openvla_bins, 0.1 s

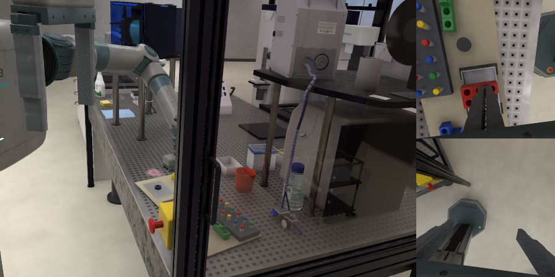R -208 -44 522, -7 94 34, -14 33 -93, 128. L -100 211 1317, -6 94 34, -82 14 -55, 3. Base. Camera 1597, 7 -94 -34

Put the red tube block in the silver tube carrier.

128 128 128 128 128 128 255 128 134 130 128 128 128 1 128 128 128
